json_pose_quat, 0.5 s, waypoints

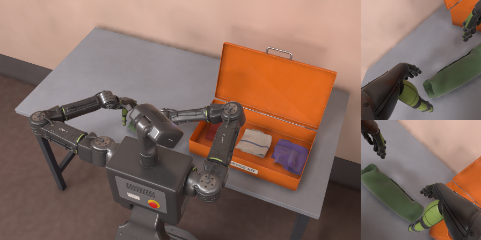R 397 107 88, 0 5 -100, 100 10 0, 90, tips 15 -6 124, 21 99 125, 4 100 125, -13 100 122, -28 100 105. L 411 317 86, 0 -7 -100, -99 12 -1, 90, tips 15 6 124, 21 -99 125, 4 -99 125, -12 -100 122, -27 -96 107. Base. Camera -748 -467 1562, 61 27 -74, 39 -92 -2
{"right": {"position": [0.397, 0.107, 0.088], "rotation": [0.016, -0.671, -0.741, -0.016], "gripper": 0.090, "thumb": [0.015, -0.006, 0.124], "index": [0.021, 0.099, 0.125], "middle": [0.004, 0.100, 0.125], "ring": [-0.013, 0.100, 0.122], "little": [-0.028, 0.100, 0.105]}, "left": {"position": [0.411, 0.317, 0.086], "rotation": [0.025, 0.664, -0.747, 0.026], "gripper": 0.090, "thumb": [0.015, 0.006, 0.124], "index": [0.021, -0.099, 0.125], "middle": [0.004, -0.099, 0.125], "ring": [-0.012, -0.100, 0.122], "little": [-0.027, -0.096, 0.107]}, "base": [0.000, 0.000, 0.000]}

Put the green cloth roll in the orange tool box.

{"right": {"position": [0.403, 0.107, 0.014], "rotation": [0.018, -0.671, -0.741, -0.019], "gripper": 0.089, "index": [0.021, 0.098, 0.125], "ring": [-0.013, 0.099, 0.122]}, "left": {"position": [0.420, 0.317, 0.014], "ring": [-0.012, -0.099, 0.121], "little": [-0.028, -0.099, 0.105]}}
